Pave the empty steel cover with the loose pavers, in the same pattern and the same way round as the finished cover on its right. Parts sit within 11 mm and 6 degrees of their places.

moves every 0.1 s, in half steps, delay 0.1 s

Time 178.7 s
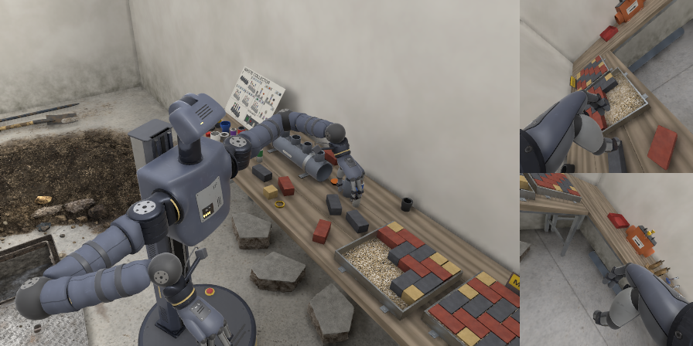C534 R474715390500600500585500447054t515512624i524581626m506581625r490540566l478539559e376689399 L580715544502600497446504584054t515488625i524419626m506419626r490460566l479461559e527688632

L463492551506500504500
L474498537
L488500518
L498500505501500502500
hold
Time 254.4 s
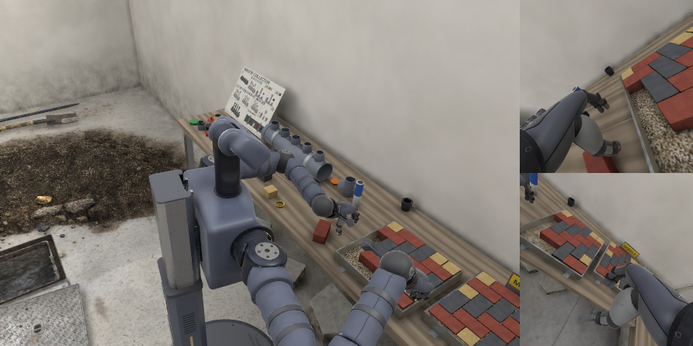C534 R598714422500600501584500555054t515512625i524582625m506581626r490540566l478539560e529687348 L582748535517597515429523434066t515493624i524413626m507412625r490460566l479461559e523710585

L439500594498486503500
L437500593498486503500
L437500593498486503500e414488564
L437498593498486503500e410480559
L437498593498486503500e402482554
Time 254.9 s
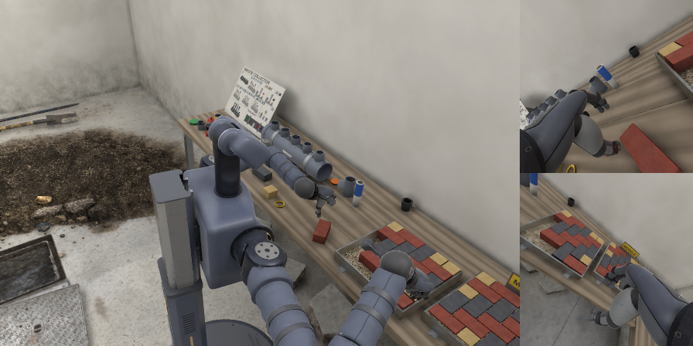C534 R598714422500600501584500555054t515512625i524582625m506581626r490540566l478539560e529687348 L565748561512598515437519424066t515493624i524413626m507412625r490460566l479461559e500708603

L438498591498486503500e396482548
L437498593498486503500e391476541
L435500592496486502500e384472532
L435500592496486502500
L435498592499486502500
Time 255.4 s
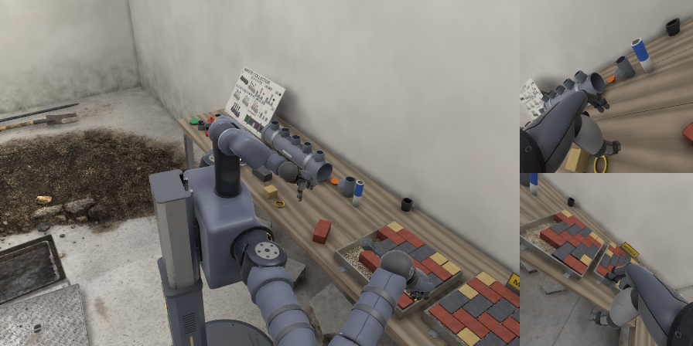C534 R598714422500600501584500555054t515512625i524582625m506581626r490540566l478539560e529687348 L547748586508599513447515416066t515493624i524413626m507412625r490460566l479461559e470701613

L434498589499488502500
L434498589496488502500
L433498591496486502500
L433498591497486501500
L432500590497486501500
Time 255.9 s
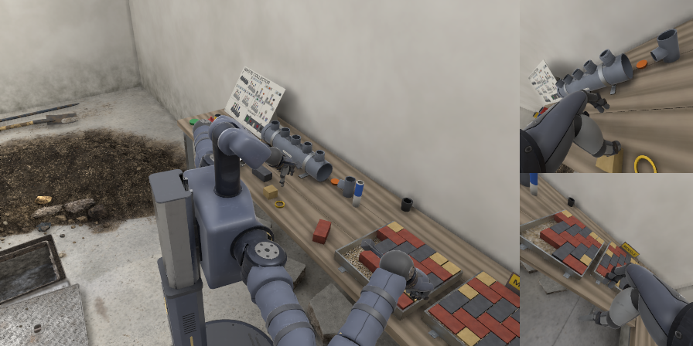C534 R598714422500600501584500555054t515512625i524582625m506581626r490540566l478539560e529687348 L529747610505599511458512410066t515493624i524413626m507412625r490460566l479461559e440692611

L432498590497486501500
L432498590497486501500e428476469
L433498588496486502500
L431498587496486502500
L430500589497488501500
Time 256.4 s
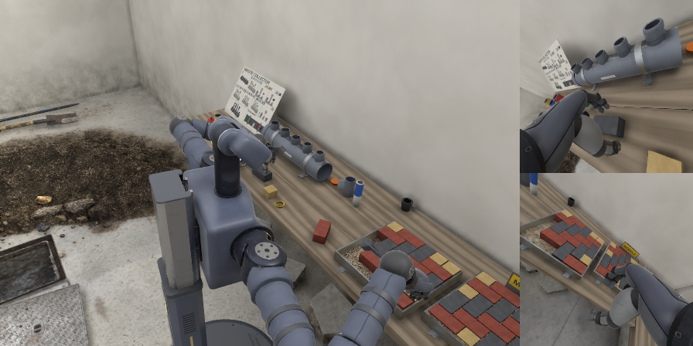C534 R598714422500600501584500555054t515512625i524582625m506581626r490540566l478539560e529687348 L510747634502600508470509405066t515493624i524413626m507412625r490460566l479461559e422685603

L430500589499488502500
L431498587499486502500
L431498587497486501500
L428498588497486501500e480500486
L428498588497486501500e489502491
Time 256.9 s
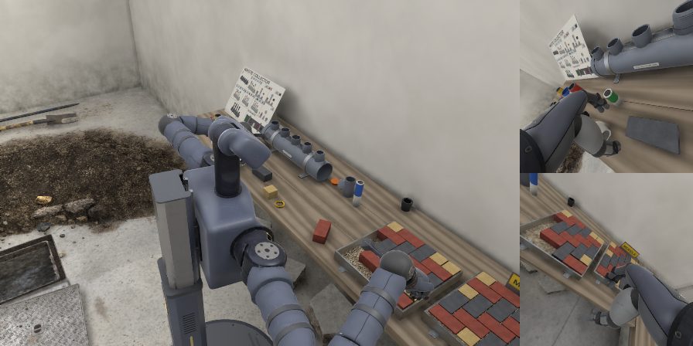C534 R598714422500600501584500555054t515512625i524582625m506581626r490540566l478539560e529687348 L491747658501600506481506402066t515493624i524413626m507412625r490460566l479461559e414682597

L429498586497486501500
L427500585497486501500
L429498586497486501500
L429500586497486501500
L429500586497486501500
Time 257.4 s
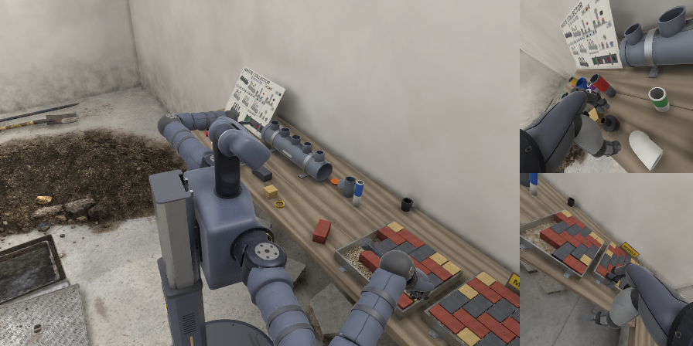C534 R598714422500600501584500555054t515512625i524582625m506581626r490540566l478539560e530688348 L472747681500600502494502400066t515493624i524413626m507412625r490460566l479461559e416682598

L428504583497488501500
L437518572498490499500
L451534557500490500500
L469540537
L484538519
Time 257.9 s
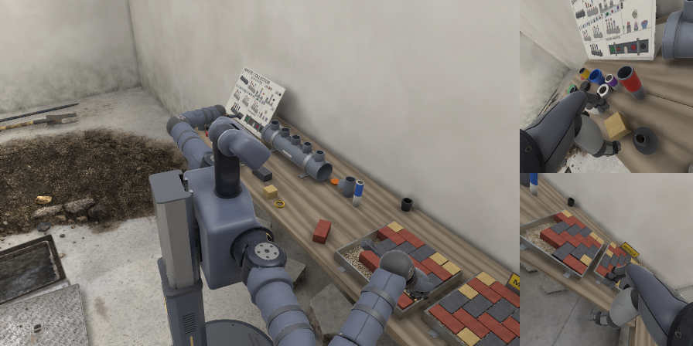C534 R598714422500600501584500555054t515512625i524582625m506581626r490540566l478539560e530688348 L457753699500600500503500400066t515493624i524413626m507412625r490460566l479461559e423686604

L494522506500498500500
hold
hold
hold
Re497486498 L500522500500502500500e510492506
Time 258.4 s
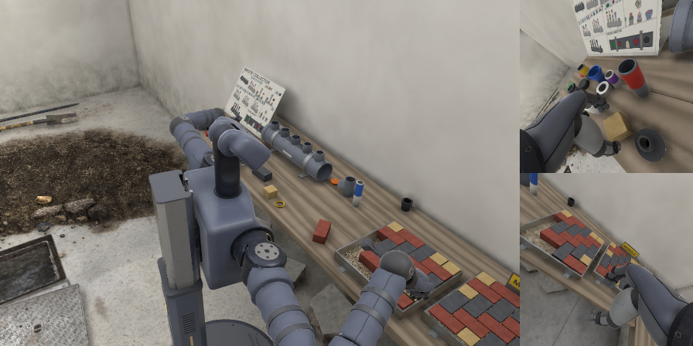C534 R598714422500600501584500555054t515512625i524582625m506581626r490540566l478539560e530688348 L456755699500600500504500400066t515493624i524413626m507412625r490460566l479461559e424686604

L499542502500504500500t500495500i500503500m500504500
L499540502t500487500i500510500m500512500
L502528501i500511500m500512500
Lt500489500i500511500m500512500
L498502499t500501500i500501500m500501500
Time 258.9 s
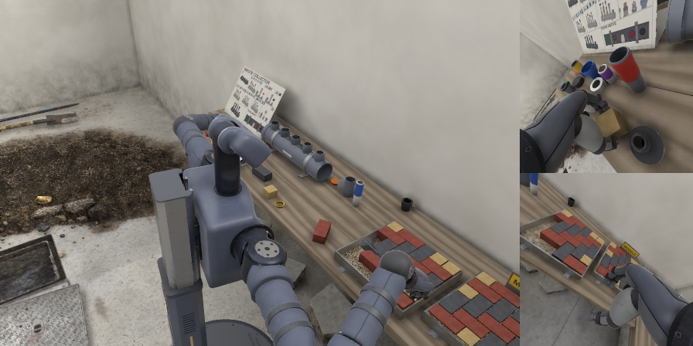C534 R598714422500600501584500555054t515512625i524582625m506581626r490540566l478539560e529686348 L457763700500600500502500400045t515484625i524423626m507423626r490460566l479461559e428687606

Lt501485497i499506498m499507497r500500498l500500499
Lt503467491i498514497m499515495r500500497l500500497
L500500500t504457484i498521495m499521492l501500497
Lt504459485r500500497
L501496498t504457483i498524494m499524492r500500497l501499498
